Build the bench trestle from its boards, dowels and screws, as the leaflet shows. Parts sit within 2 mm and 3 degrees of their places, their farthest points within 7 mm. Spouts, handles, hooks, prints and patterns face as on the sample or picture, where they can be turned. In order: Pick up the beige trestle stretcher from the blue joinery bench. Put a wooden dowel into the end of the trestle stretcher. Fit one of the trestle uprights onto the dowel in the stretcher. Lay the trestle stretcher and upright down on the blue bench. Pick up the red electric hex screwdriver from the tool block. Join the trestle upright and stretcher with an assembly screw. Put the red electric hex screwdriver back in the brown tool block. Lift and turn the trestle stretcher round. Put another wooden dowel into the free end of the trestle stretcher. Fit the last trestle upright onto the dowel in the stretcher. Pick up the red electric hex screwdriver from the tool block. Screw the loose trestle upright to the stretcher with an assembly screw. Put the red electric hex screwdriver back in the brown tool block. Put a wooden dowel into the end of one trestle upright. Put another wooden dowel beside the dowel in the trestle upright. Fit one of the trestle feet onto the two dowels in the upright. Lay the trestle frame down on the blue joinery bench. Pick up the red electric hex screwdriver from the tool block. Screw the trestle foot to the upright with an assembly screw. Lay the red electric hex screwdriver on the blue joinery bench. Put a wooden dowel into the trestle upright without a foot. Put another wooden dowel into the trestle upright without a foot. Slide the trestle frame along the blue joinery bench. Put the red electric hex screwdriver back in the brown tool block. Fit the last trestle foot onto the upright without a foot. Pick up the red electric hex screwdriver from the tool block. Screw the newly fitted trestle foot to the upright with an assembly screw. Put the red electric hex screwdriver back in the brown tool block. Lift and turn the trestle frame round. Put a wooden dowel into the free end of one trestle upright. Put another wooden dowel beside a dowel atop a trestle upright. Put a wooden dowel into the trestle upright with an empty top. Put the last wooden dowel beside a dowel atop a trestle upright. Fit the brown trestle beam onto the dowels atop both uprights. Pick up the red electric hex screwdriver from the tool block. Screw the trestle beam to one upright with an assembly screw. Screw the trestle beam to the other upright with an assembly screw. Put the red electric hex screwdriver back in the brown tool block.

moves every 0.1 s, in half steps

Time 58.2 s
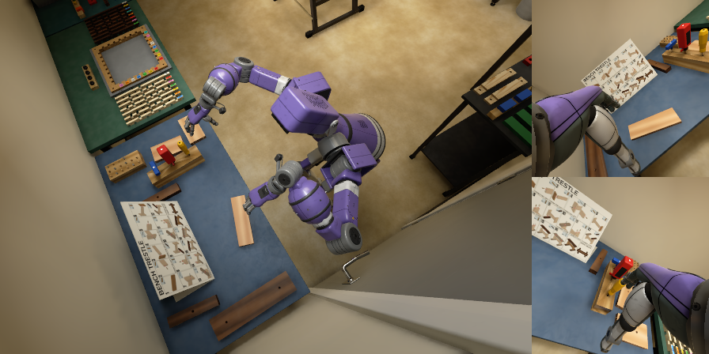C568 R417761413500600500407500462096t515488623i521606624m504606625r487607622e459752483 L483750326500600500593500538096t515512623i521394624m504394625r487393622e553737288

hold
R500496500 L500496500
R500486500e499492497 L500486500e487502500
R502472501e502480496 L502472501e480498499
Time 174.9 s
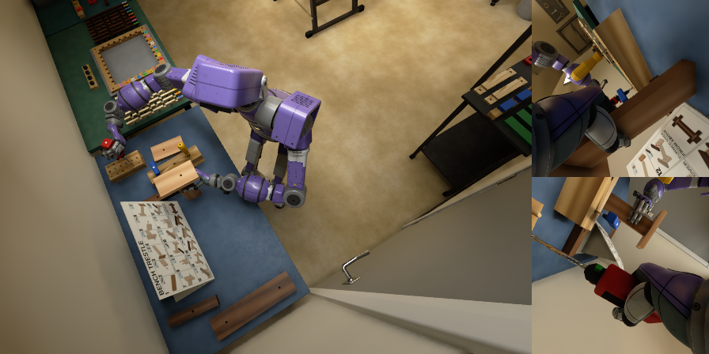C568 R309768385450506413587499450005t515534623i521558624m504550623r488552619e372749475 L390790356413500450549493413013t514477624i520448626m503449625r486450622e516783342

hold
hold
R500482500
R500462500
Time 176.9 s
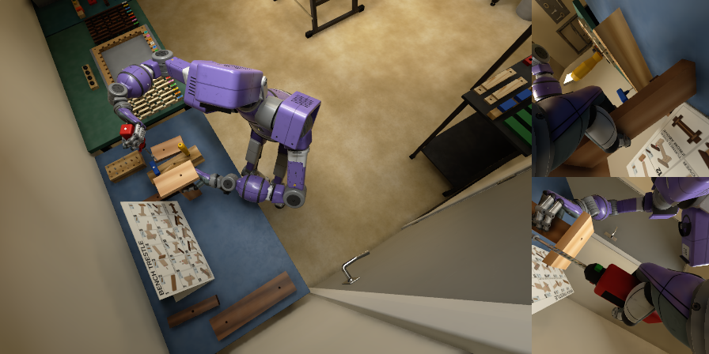C568 R364718370483506402599499483005t515534623i521558624m504550623r488552619e374737484 L390790356413500450550493413013t514477624i520448626m503449625r486450622e516783342

R588452474500482500500
R588452474500484500500
R583454476500484500500t500511497r500499500
R575460479500484500500
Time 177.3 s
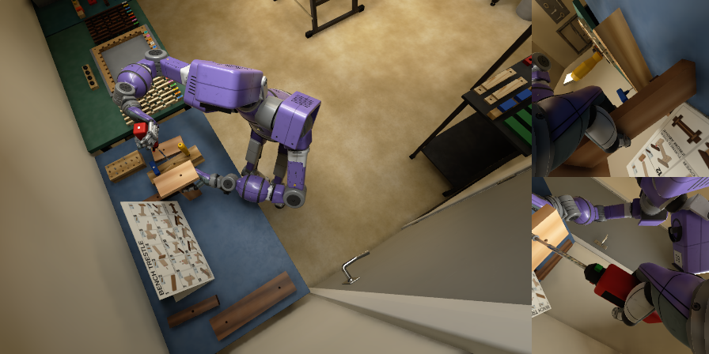C568 R386707364497506400600499497005t515534623i521558624m504550623r488552619e369731479 L391790356413500450550493413013t514477624i520448626m503449625r486450622e516783342

R556468484500488500500
R538478488500492500500
R521488495
hold
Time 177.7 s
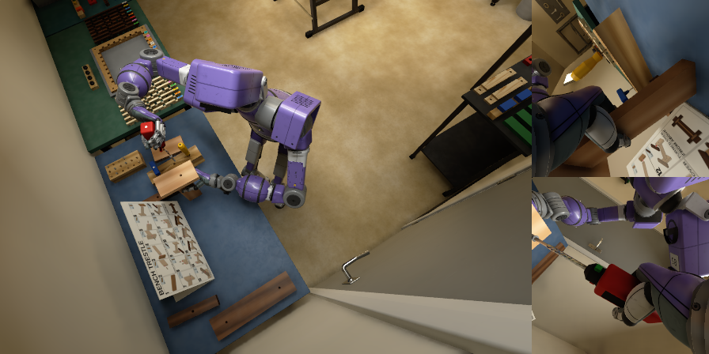C568 R393703361501506400600499501005t515534623i521558624m504550623r488552619e366727475 L391790356413500450550493413013t514477624i520448626m503449625r486450622e516783342

hold
hold
R506502480
R512504461501500498500
R517508446
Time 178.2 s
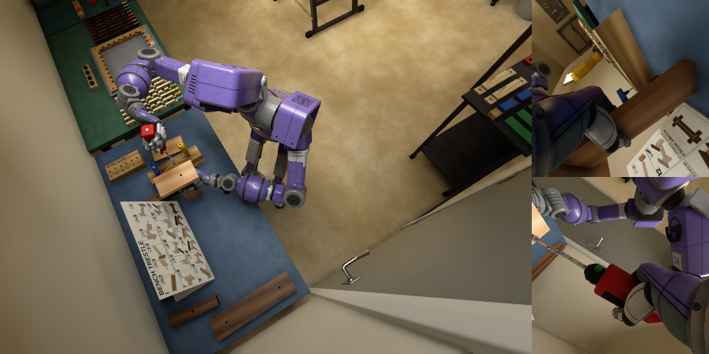C568 R394704358502506400600499501005t515534623i521558624m504550623r488552619e364724473 L390790356413500450550493413013t514477624i520448626m503449625r486450622e516783342

R519510442501500498500
R515514454
R508520472
R504522488
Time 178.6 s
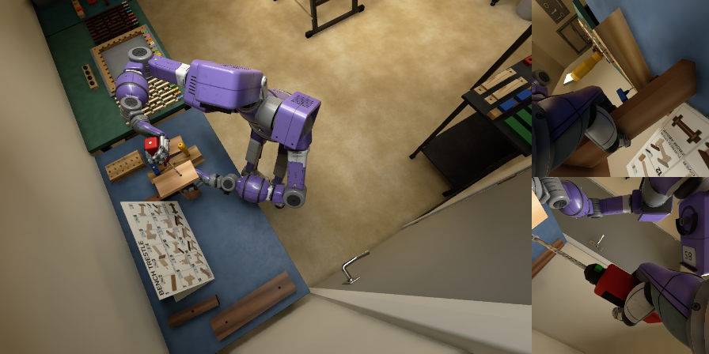C568 R397707348502506400600498501005t514534623i521558624m504550623r488552619e361716466 L391790356413500450550493413013t514477624i520448626m503449625r486450622e516783342

R501518498
R499510502
R500504500503500499500
hold
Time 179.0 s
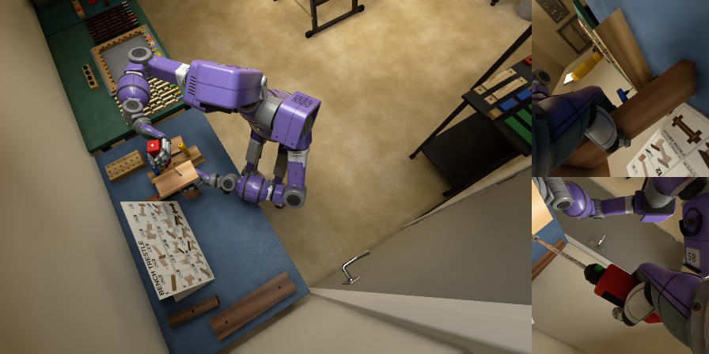C568 R398709348502506400600497501005t514534623i521558624m504550623r488552619e361717466 L390790356413500450550493413013t514477624i520448626m503449625r486450622e516783342

hold
R500506500
R500514500
R500516500
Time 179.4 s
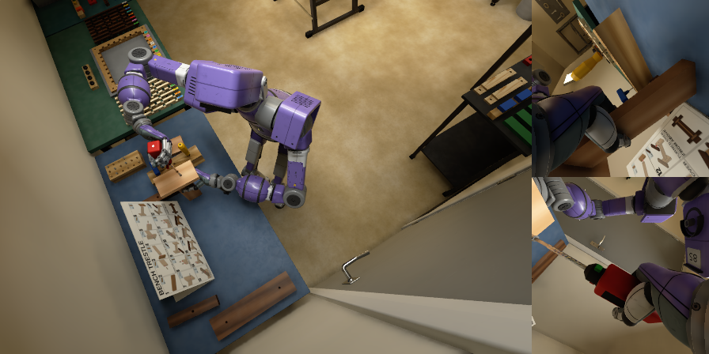C568 R398711348501507400600497501005t514534623i521558624m504550623r488552619e361717466 L391790356413500450550493413013t514477624i520448626m503449625r486450622e516783342

R500514500
R500512500
R498510499
hold
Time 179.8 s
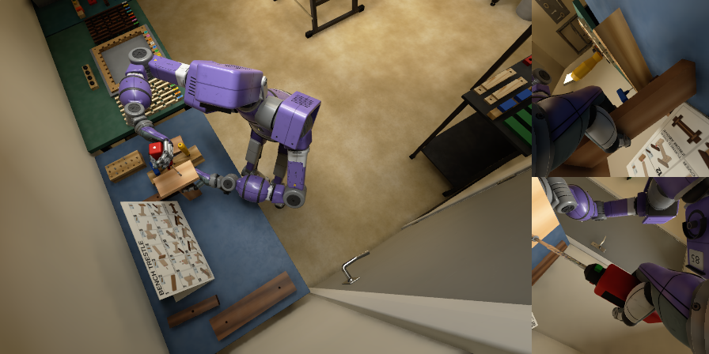C568 R398714348502507400600497501005t514534623i521558624m504550623r488552619e361718466 L391790356413500450550493413013t514477624i520448626m503449625r486450622e516783342

hold
R500500500
hold
Rt502516495i499490497m500499500r501497499 Lt504448473i498533480m502514491
Rt505531486i499481493m501494497r501495498 L500504500t504447471i498534479r502509495
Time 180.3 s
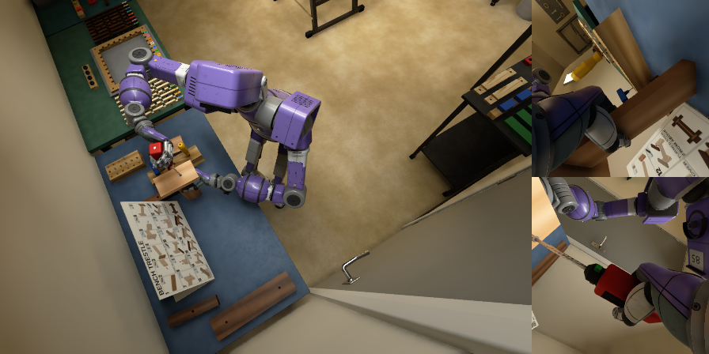C568 R398714348502507400600497501004t515535623i521558624m504549623r488552619e361718467 L391790356413500450550493413013t514477624i520449626m505449625r486450622e516783342

Rt507541477i498475488m501491495r501494497 Lt504446471m501513492
R499506497 L500506500t505446471m499510495
R499514497t505537479r501494497 Lm498508496r503509496
R499516497i498479491 Lm497507497
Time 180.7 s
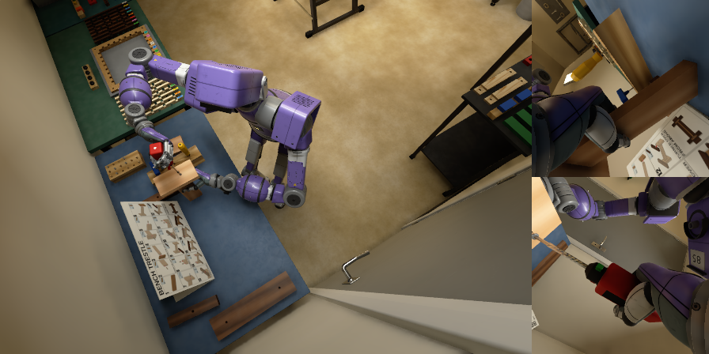C568 R398714347501507400600498501000t514538621i521554621m505545620r489551618e361718466 L391790356413500450549493413013t513477624i520449626m505448625r486449622e516783343

R498518499r500495498 Lm500511494
R498518499
Rt508539476i500479491r500501501
R500516500 L499504497t507446471m498509495r503510495
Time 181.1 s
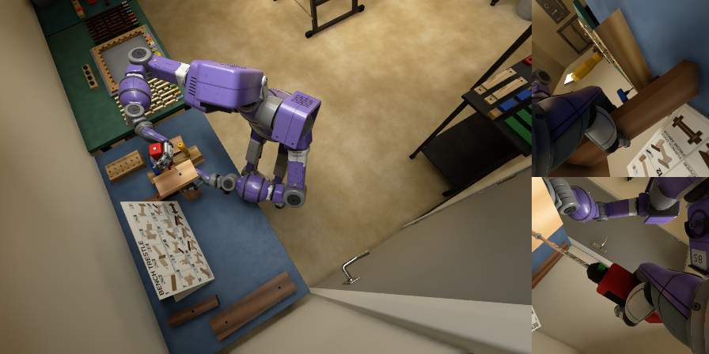C568 R397715347502508400600498502000t513539621i520555622m505545620r488551618e361717466 L391790356413500451549493413013t513477624i520449626m507448625r486449622e516783343

R502516501 Lm498508496
R499518502
R499518502 Lm500511494
hold
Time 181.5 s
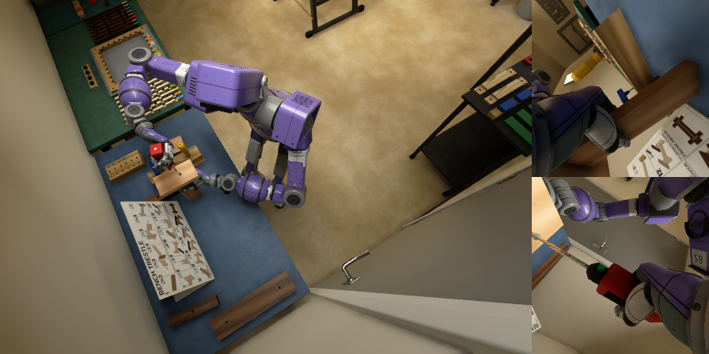C568 R398716347502508400600498502000t513539621i520555622m504546620r488552619e361717466 L390790356413500451549493413013t513476624i520448626m506448625r487449622e516783342

R499518502
hold
R499516502 Lm499510495
hold
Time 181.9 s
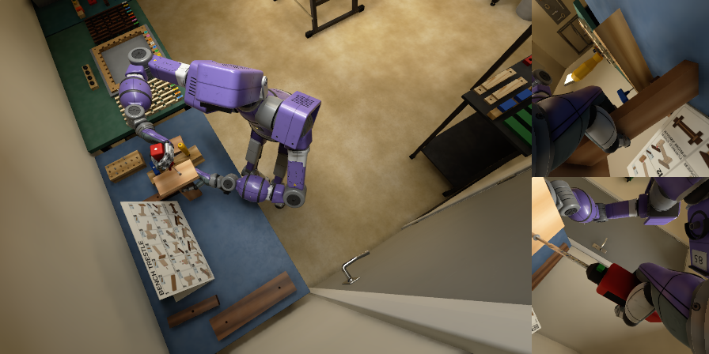C568 R398716347502508400600498502000t513539621i520555622m504546620r488552619e361718466 L390790356413500451549493413013t513477624i520448626m506448625r487449622e516783342

R497516501
hold
hold
Lt508446471i498534480r502511494
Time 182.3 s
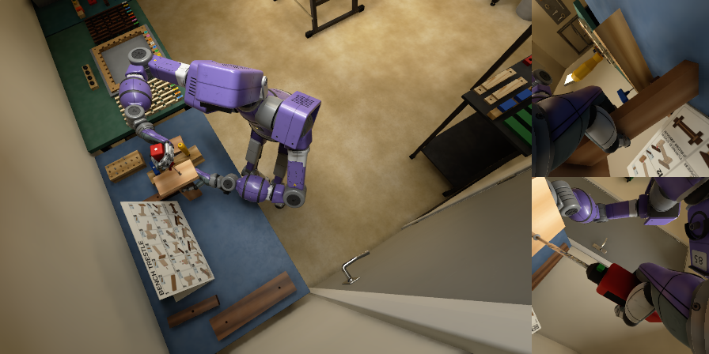C568 R398717347502508400600497502000t513539621i520555622m505546620r488552619e361718466 L390790356413500451549493413013t513476624i520448626m506448625r487449622e516783342

hold
hold
R500512500
hold
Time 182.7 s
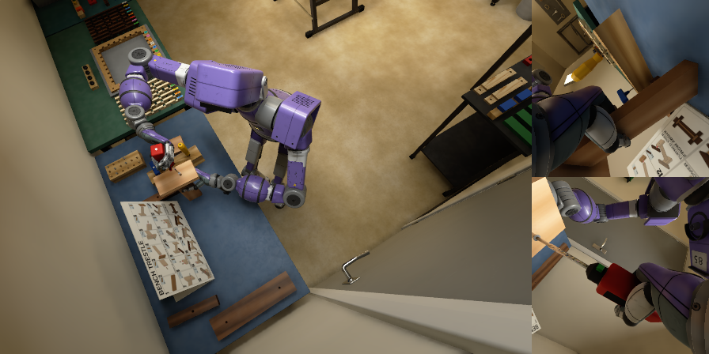C568 R398717347503508400600497503000t513539621i520555622m505546620r488552619e361718466 L390790356413500451549493413013t514477624i520448626m506448625r486450622e516783342

hold
R497510501
R497512501
R497514501
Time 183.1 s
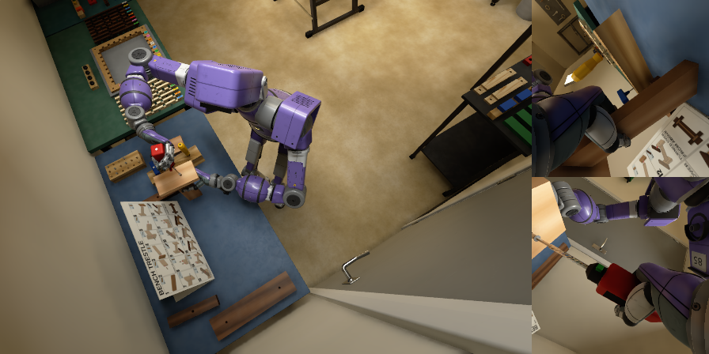C568 R398717347503507400600497503000t513539621i520555622m505546620r488552619e361718466 L390790356413500451549493413013t514477624i520448626m506448625r486450621e516783342

R500518500
hold
R498516499
R496516500
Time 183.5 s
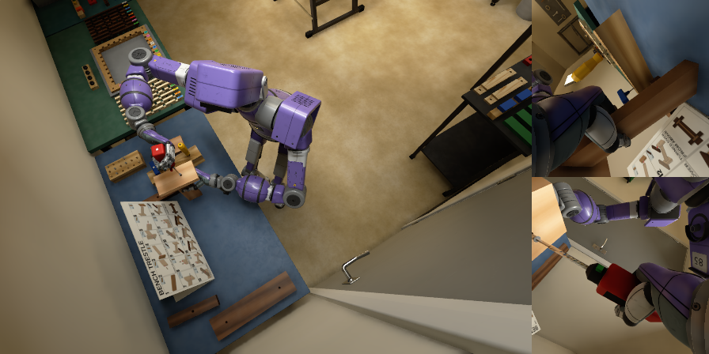C568 R398718347503507400600497503000t513539621i520555622m505546620r488552619e361718466 L390790356413500451548493413013t514477624i520448626m506448625r486450621e516783342

R497516501 Lt509446470m499511494
R498516499
R498516499
R498516499
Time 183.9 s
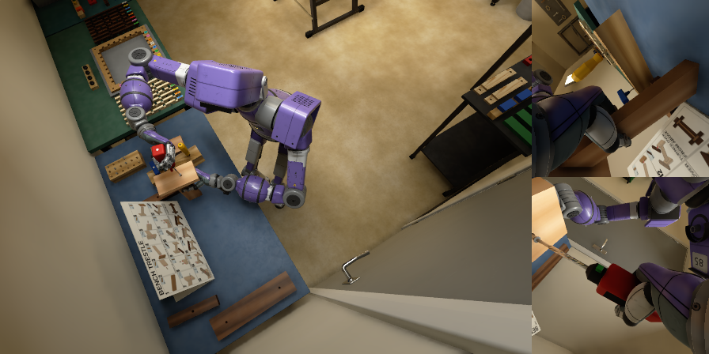C568 R398719347504507400600497503000t513540621i520555622m505546620r488552619e361718466 L390790356412500452548493413013t515477624i520448626m507448625r486450621e516783342

R497518501
hold
hold
R496518498
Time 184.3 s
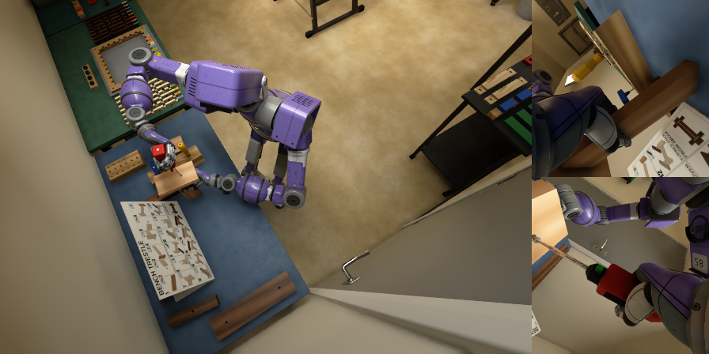C568 R398719348504507400600497504000t513540621i520555622m504546620r488552619e361718466 L390790356412500452548493413013t515477624i520448626m507449625r486450621e516783341

hold
R496518498
hold
R496518500
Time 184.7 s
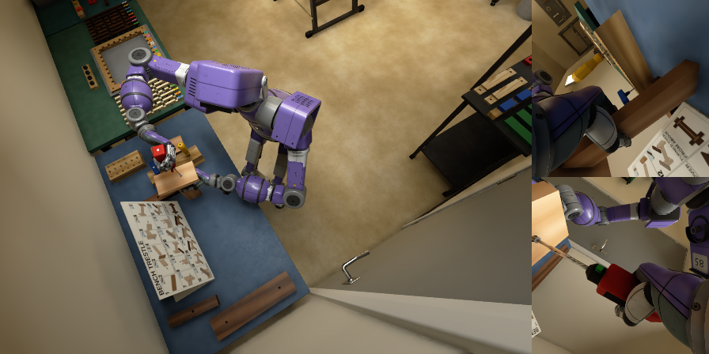C568 R398720347504507400600497504000t513540621i520555622m504546621r488552619e361718466 L390790356412500452548493412013t515477624i520448626m507449625r486450621e516783341

hold
R496518498
R496518498
hold
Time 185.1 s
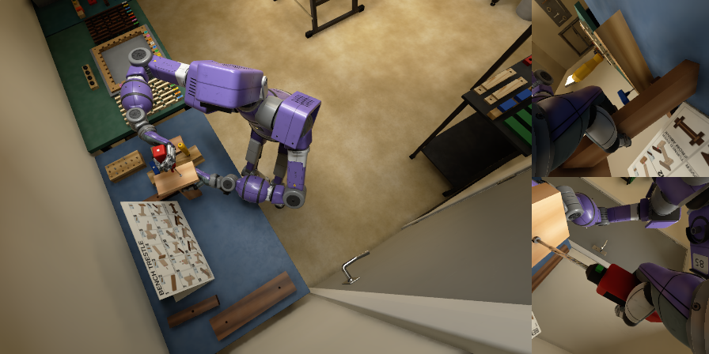C568 R398720347504507400600497504000t513540621i520555622m504546621r488552619e361718466 L390790356412500452548493412013t515477624i520448626m507449625r486450621e516783341

R496518500
R496518500
R496518498
R496518498
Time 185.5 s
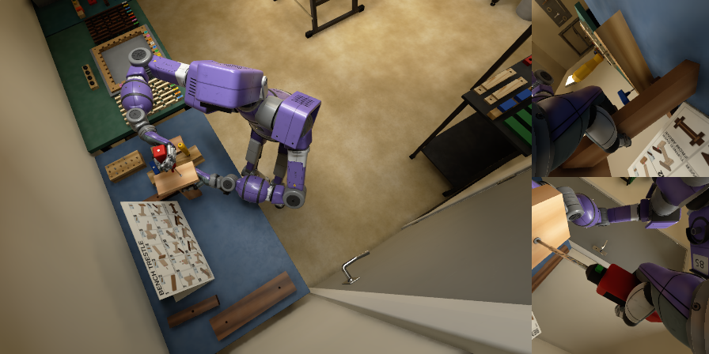C568 R398721348505507400600497504000t513540621i520555622m504546621r488552619e361718466 L390790356412500452548493412014t515477624i520448626m507449625r486450621e516782341

R496520498
hold
R496520500
hold
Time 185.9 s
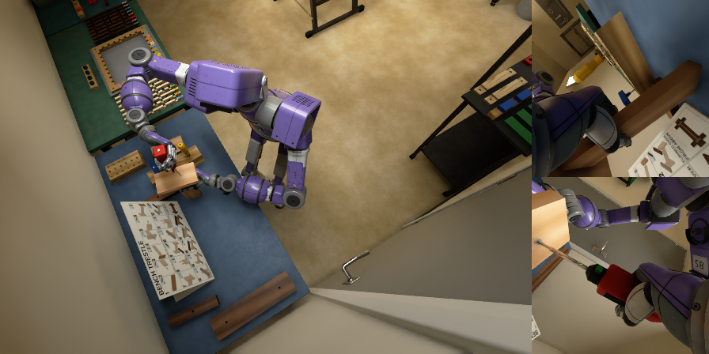C568 R399721348506507400600497505000t512540620i520555622m504546621r488552619e361718466 L390790357411500454546493412014t515477624i520448626m507448625r486450621e516782341

R495520497
R495522497
hold
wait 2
Li497535479m498512494
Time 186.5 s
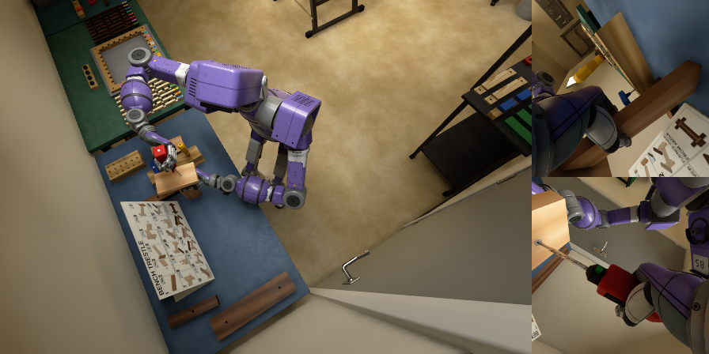C568 R399721348506508400600497506000t512540620i520555622m504547621r488552619e361718466 L390790357411500454546493412014t515477624i520448626m507448625r486450621e516782340

R494522499
hold
Lm501510495
hold
R492524498
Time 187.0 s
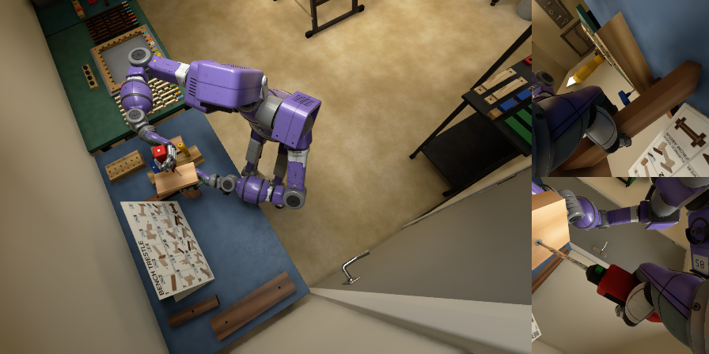C568 R399721348506508400600497506000t512540620i520555622m504547621r488552619e361718466 L390790357411500454546493412014t515477624i521448626m503448625r486450621e516782340

R491526500
R491528500
R497500496502500501500 L496502498500500500500
hold
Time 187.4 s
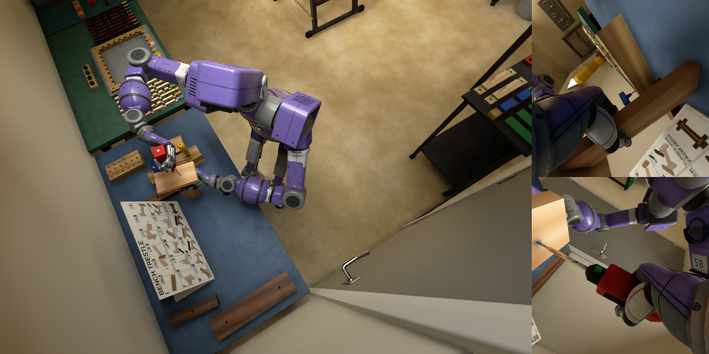C568 R398721347509510401600497509000t513540620i520555622m504546621r488552619e360717465 L390790357410499456544492410013t515477624i521448626m503448625r486450621e515781339

L498502495
hold
hold
hold
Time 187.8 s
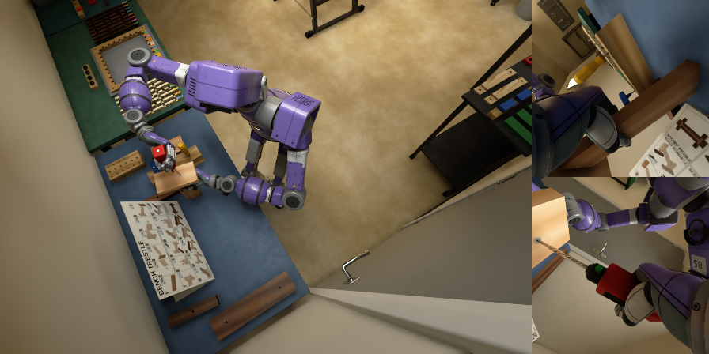C568 R398721347508508401600497507000t513540620i520555622m505546621r488552619e361718465 L390790357410500456544492411014t515477624i521448626m503448625r486450621e515781339

R498508499500506500500
R498510499500508500500
R496514498500508500500 Lt506446470i497535478r503510495
R496518498500508500500
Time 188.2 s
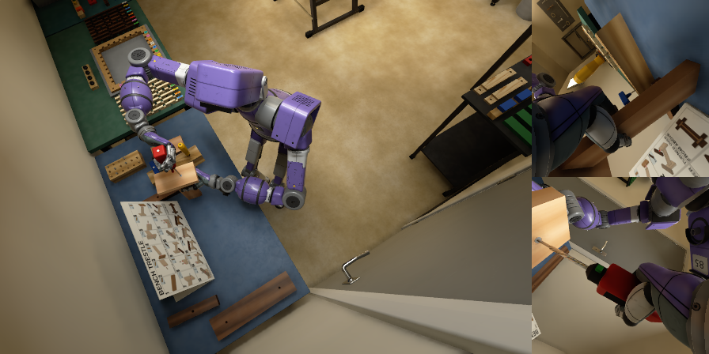C568 R398721347505507400600497505000t513540620i520555622m504546621r488552619e361718466 L390790357411500455545492411014t515477624i521448626m503448625r486451621e515781339

R496522498500508500500
R496524500500510500500
R496528500498510499500
R494530499496510500500 L499502497
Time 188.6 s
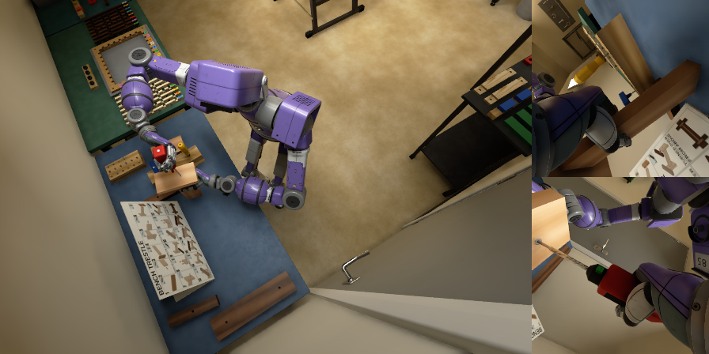C568 R398721347503508400600497503000t512540620i520555622m504547621r488552619e361718466 L390790357410499456544492411014t515477624i521448626m503448625r486451621e515781339

hold
R497500496502500501500 L497502496500500500500
R496500498500500500500
hold
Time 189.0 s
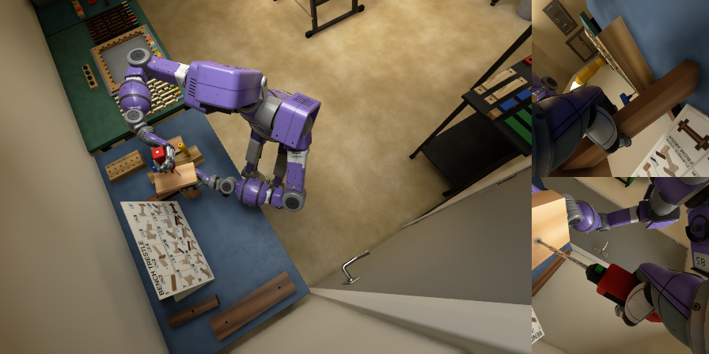C568 R398721346505510401600497505000t513540620i520555622m504547621r488552619e360717465 L390790357409499459541492409014t515477624i521448626m503448625r486451621e515780338

hold
hold
R498508499
R498512499500508500500
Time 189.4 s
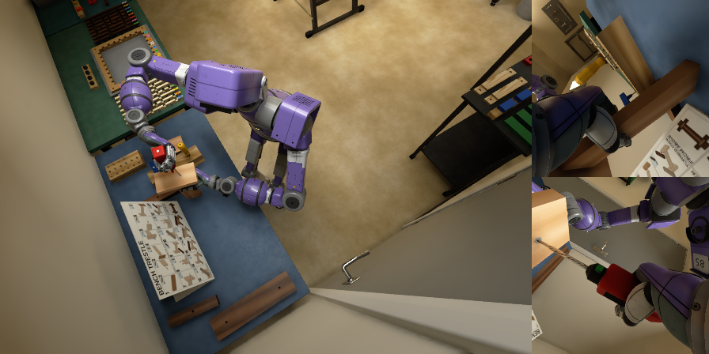C568 R398721347505508400600497505000t513540620i520555622m504547621r488552619e361718466 L390790357409499458542492409014t515477624i521448626m503448625r486451621e515780338

R498514499500508500500
R496518498500508500500 Lt505446470
R496522498497508501500
R498526499497508501500
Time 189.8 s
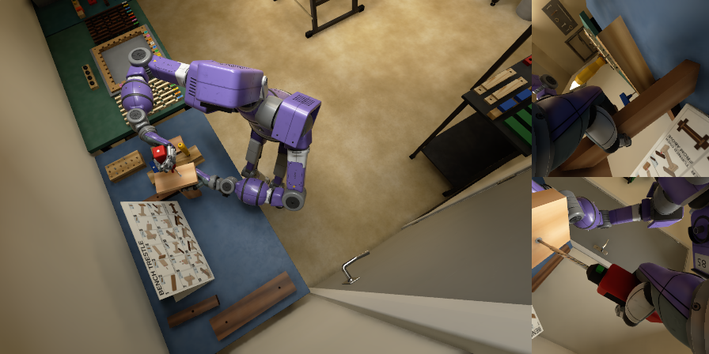C568 R398721347503507400600498503000t512540620i520555622m504547621r488552619e361718466 L390790357409499458542492409014t515477624i521448626m503448625r486451621e515780338

R496528500
R496530500497510501500
R496530500
R495500497503500499500 L496502498500500500500
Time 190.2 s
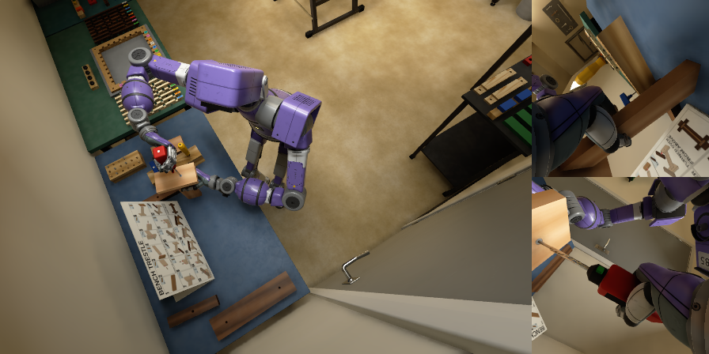C568 R398722347502510401600498502000t511540620i520555622m504547621r488553619e361718466 L390790357409499459541492409014t515477624i521448626m503448625r486451621e515780338

R495500497
R496502498493504501500
hold
hold
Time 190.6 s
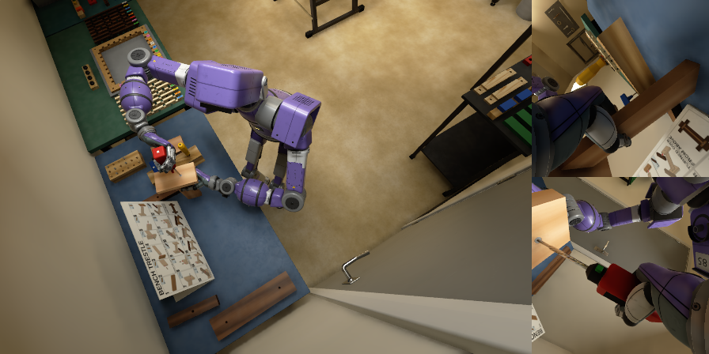C568 R398721347504509401600498504000t513540620i520555622m504547621r488552619e361718465 L390790357408499460540492409014t515477624i521448626m503448625r486450621e515779337

R497508501498506499500
R498512499498506499500
R497516501498506499500
R497518501497506501500
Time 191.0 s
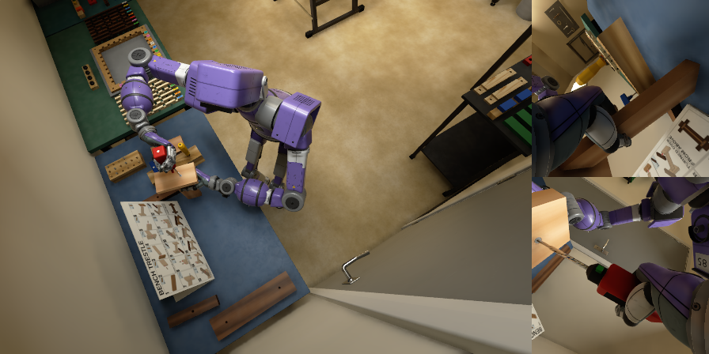C568 R398721347503508400600497503000t512540620i520555622m504547621r488552619e361718466 L390790357408499460540492409014t515477624i521448626m503448625r486451621e515779337

R497522501 Lt504446471i497536478
R496526500498506499500
R496528500496508498500
R496532500
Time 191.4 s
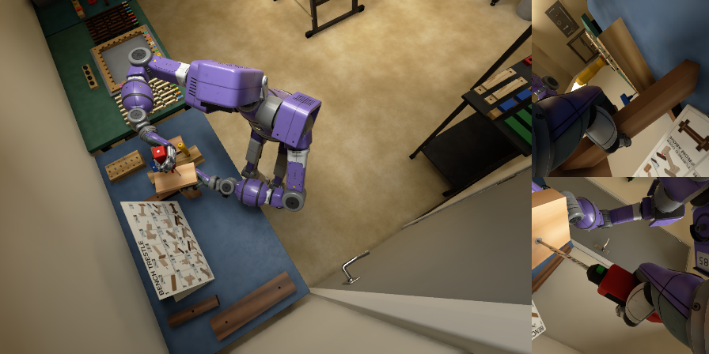C568 R398722347502508400600497501000t511540620i520555622m504547621r488553619e361718466 L390790357408499460540492409014t515477624i521448626m503448625r486451621e515779337

R496500498502500501500 L496502498500500500500
R496500498
R496502498494504499500
hold
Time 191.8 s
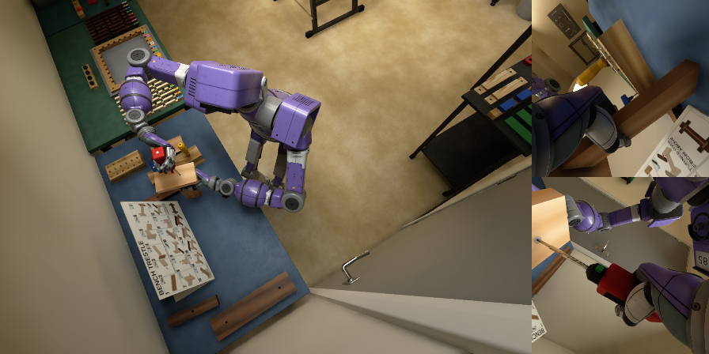C568 R398721346503510401600497503000t513540620i520555622m504547621r488552619e361718465 L390790358408499462538492408014t515477624i521448626m503448625r486450621e515778336

hold
R497508501
R497512501497504501500
R497516501496506500500
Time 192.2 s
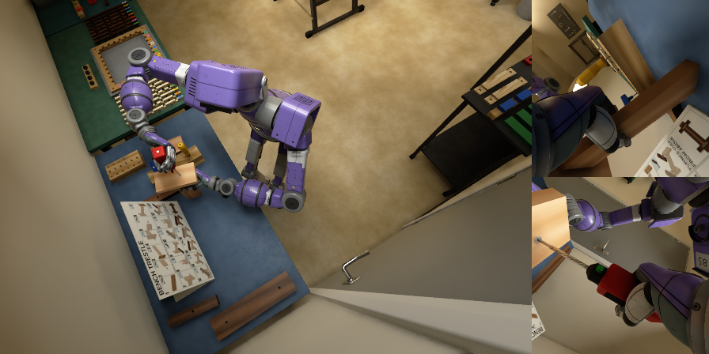C568 R398721347503508400600498503000t513540620i520555622m504547621r488552619e361718466 L390790357408499462538492408014t515477624i521448626m503448625r486450621e515778336

R497518501
R497522501
R497526501496504500500
R497528501
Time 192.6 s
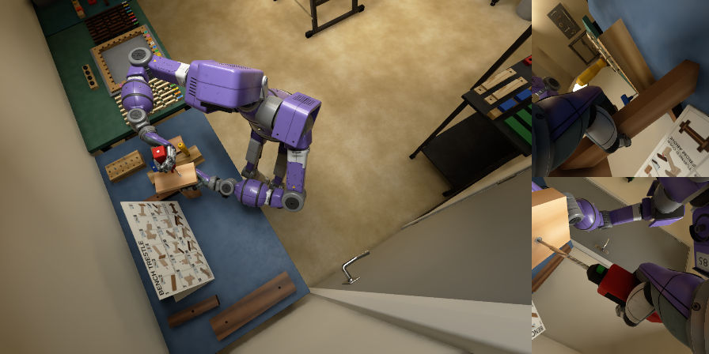C568 R398722347502508400600497502000t511540620i520555622m504547621r488553619e361718466 L390790357408499462538492408014t515477624i521448626m503448625r486450621e515778336

R496532503493506501500
R495500497500500500500 L496502498500500500500
R496500498503498499500
hold
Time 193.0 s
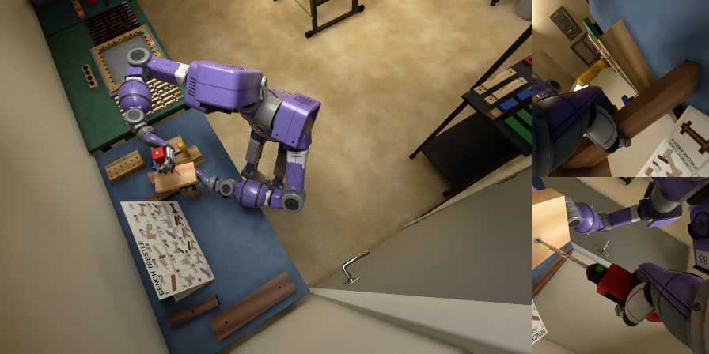C568 R397722346504511401600497504000t513540620i520555622m504547621r488552619e360717465 L390790358407499463537492407013t514477624i521448626m503448625r486450621e514778336

hold
hold
R498504499493502501500
R499504497490500502500
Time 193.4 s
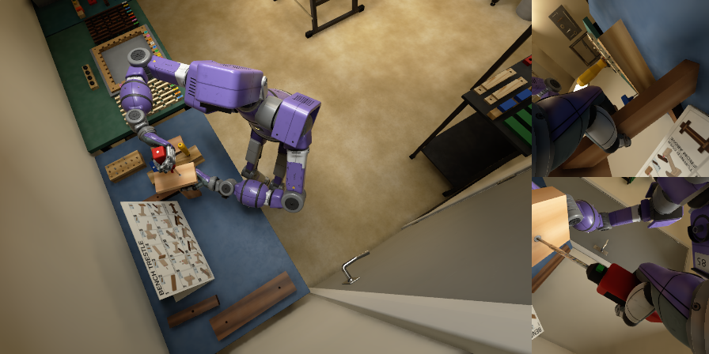C568 R398721346504507400600497504000t513540620i520555622m504547621r488552619e361718465 L390790357407499463537492408013t515477624i521448626m503448625r486450621e515778336

R501504498493496501500
R503504499496492500500 L498502499500496500500
R501504498497494501500 L499502497503490499500
L500502496503482499500
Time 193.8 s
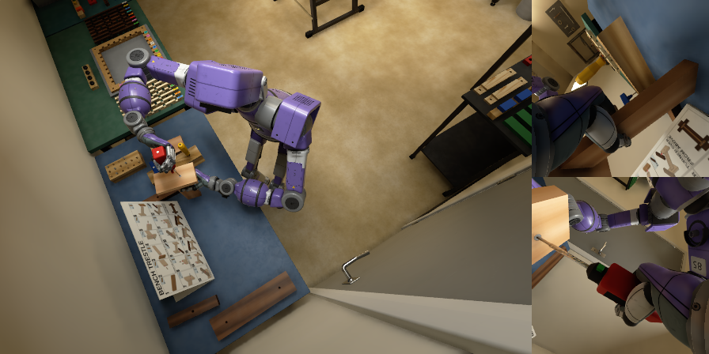C568 R398721346509505401600498509000t513540620i520555622m504547621r488552619e360717464 L390790357409500459541493409013t515477624i521448626m503448625r486451621e515779337

L503504495502480501500
Rt507537477 L503504495502480501500t503446470i497536477m502511494r503510496
L503504495501486498500
hold
